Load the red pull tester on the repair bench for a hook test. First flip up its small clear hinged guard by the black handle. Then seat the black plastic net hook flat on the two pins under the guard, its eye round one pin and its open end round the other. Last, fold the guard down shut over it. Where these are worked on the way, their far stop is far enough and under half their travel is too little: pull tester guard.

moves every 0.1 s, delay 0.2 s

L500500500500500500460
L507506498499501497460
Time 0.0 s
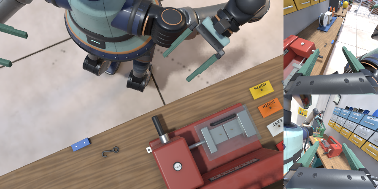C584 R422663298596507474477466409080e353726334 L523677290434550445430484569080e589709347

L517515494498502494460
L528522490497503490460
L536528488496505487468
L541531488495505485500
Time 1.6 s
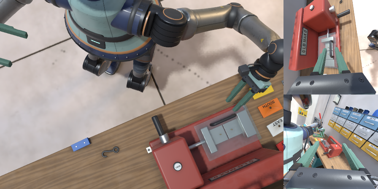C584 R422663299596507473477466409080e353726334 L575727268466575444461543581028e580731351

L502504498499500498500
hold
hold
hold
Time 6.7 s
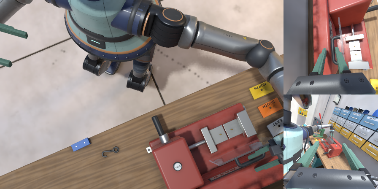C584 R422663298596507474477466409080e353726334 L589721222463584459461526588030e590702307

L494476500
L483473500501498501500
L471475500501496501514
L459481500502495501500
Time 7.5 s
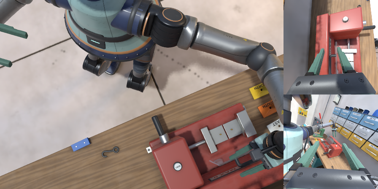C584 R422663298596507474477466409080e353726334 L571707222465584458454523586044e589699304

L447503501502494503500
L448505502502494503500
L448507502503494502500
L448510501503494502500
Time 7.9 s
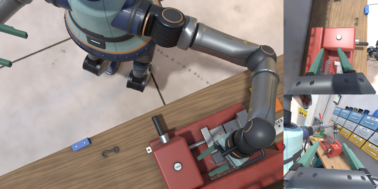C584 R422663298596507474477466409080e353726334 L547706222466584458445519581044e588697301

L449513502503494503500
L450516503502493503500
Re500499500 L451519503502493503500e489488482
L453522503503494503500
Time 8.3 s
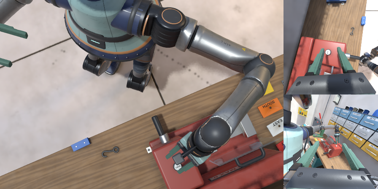C584 R422663298596507474477466409080e353726334 L521712222468585458436514576044e585694294

L454524503502494502500
L456530504503494502500
L458533504503493503500
L462535505502493503500
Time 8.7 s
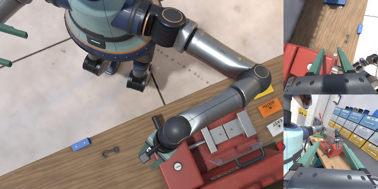C584 R422663299596507474477466409080e353726334 L503720223470585458429510570044e579689285

L464538506502494502500
L468541505502494502500
L471544505503493503500e477504479
L476543506503494503500e479507482
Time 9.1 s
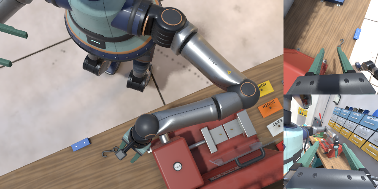C584 R422663299596507473477466409080e353726334 L484738225472586457422505562044e570687274

L480540506502494502500e481511484
L487531504501496502500e484509489
L492521502501497501500
L497509501
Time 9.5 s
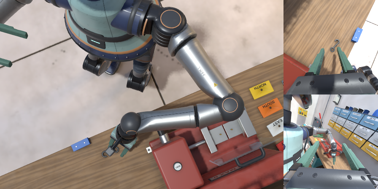C584 R422663298596507473477466409080e353726334 L474757228473587458416501555044e560690266

hold
hold
hold
hold
hold
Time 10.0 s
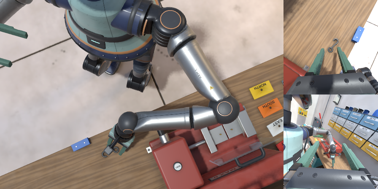C584 R422663298596507473477466409080e353726334 L473760228473587458415500553044e557692264

L499507497
L498515494
L498519494
L498520495
L499518498
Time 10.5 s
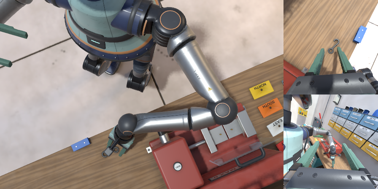C584 R422663298596507474477466409080e353726334 L472764226474587458415500553044e556693263

L500514499
L500509500
L499505500500500500494
hold
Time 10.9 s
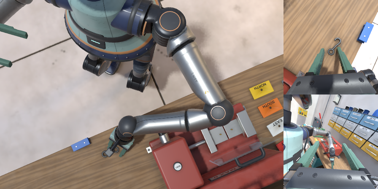C584 R422663298596507474477466409080e353726334 L472771225474587458415500553044e555697262

L499502500500500501494
hold
L499502500501500500494
L499502500501500500500
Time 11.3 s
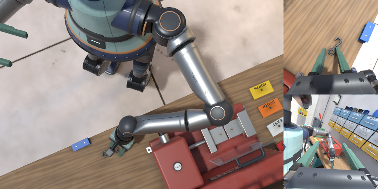C584 R422663299596507474477466409080e353726334 L472772225473586457415500553034e555697262

L497502501500500501494
hold
L499502501501501500494
hold
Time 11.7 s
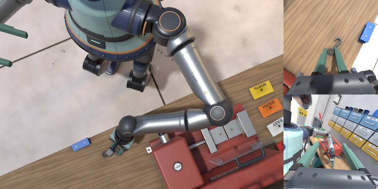C584 R422663299596507474477466409080e353726334 L472772225474586457415501553025e555697262

L499502501501500500494
hold
L499500501
L501489501
L503474501
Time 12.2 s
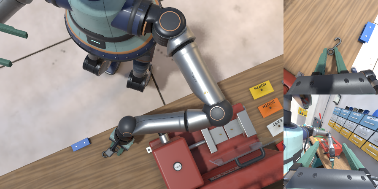C584 R422663299596507474477466409080e353726334 L472772225474587457415501553024e554697262

L507460502e513481508
L511452503499500500500e515478511
L516450504
L520450505
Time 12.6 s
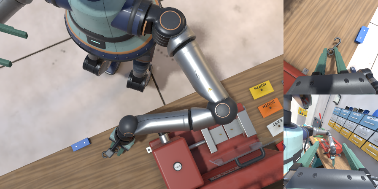C584 R422663298596507474477466409080e353726334 L473762226473587458415500553023e558693264

L524451505
L527454506500499499500
L531457507
L535460507
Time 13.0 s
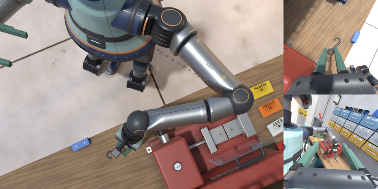C584 R422663298596507474477466409080e353726334 L480742228473586457415500553023e567687272

L539464508
L543468509500499500500
L546474509
L549480509
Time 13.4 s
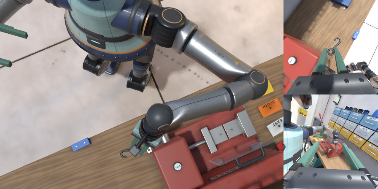C584 R422663298596507474477466409080e353726334 L495723231474586457415500552023e577687282

L551486509500499499500
L552492509
L554498509
L554504509500499499500e509528532
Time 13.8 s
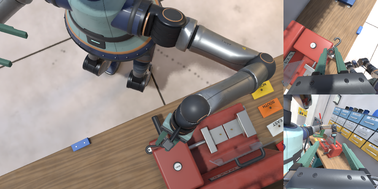C584 R422663298596507474477466409080e353726334 L518712236474586457414500552023e586694296

L553510509
L551516508
L549522508
L547526507500499499500e499524532
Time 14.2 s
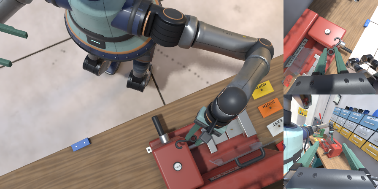C584 R422663298596507474477466409080e353726334 L542713241474586457414500551023e590706311

L545530506e496524528
L542533506
L538537505
L536541504499499500500
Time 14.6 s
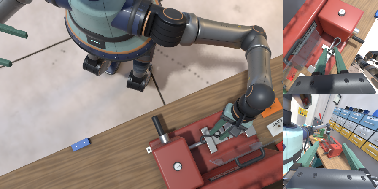C584 R422663299596507474477466409080e353726334 L563724244475587457414500550023e590717325

L531541503e493514520
L527538502e493513513
L520530501e495509509
L512520501500499499500e497504506
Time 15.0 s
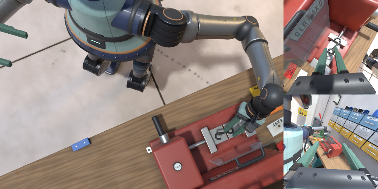C584 R422663299596507474477466409080e353726334 L578742247475586456413500550023e587723336

L505510501e499502503
hold
hold
hold
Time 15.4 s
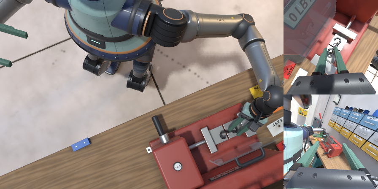C584 R422663299596507474477466409080e353726334 L585752247476587456413501549023e585726339

hold
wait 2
L499503500500501500500
L498507500500502500500
L499509501500502500500
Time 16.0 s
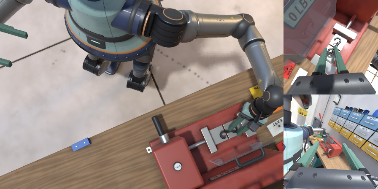C584 R422663298596507474477466409080e353726334 L584752247476587456413501549023e586726339

L500509501500502500500
L500510500
L499512500
L500511500
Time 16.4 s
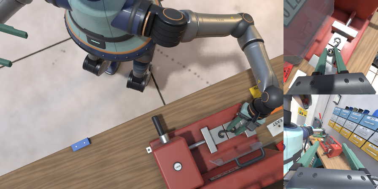C584 R422663299596507474477466409080e353726334 L584756248475587457415501552023e585726340

L500508500e497505501
L500504500
L500502500
hold
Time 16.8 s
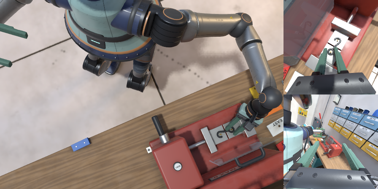C584 R422663299596507474477466409080e353726334 L584760248475587457415501552023e584728340

hold
L500502500500500500512
hold
hold
hold
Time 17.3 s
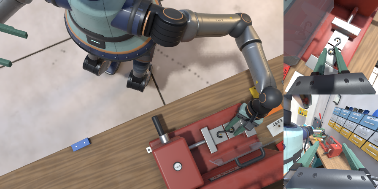C584 R422663299596507474477466409080e353726334 L584760248475586456415501552031e584728340

L498495501501501500500
L498484501500502499500
L498468500498506498490e505492493
L497456500497510497500e507489487
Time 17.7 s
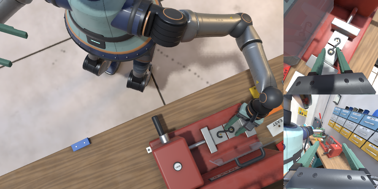C584 R422663298596507474477466409080e353726334 L584758248474587457415501553035e584728340

L496449499496513496500e508486483
L496448499495516495500e509483479
L497446495495517495500e510476478
L498448490495517495500e511465478
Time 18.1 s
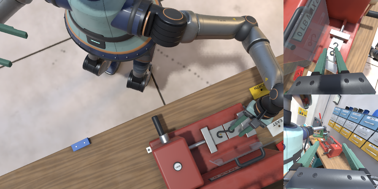C584 R422663298596507474477466409080e353726334 L583741247472586457423507563025e587723335

L500452481495517495500e509462472
L504460472494517495500e504469462
L509472464495515496500e499475458
L513486460496512497500e495479459
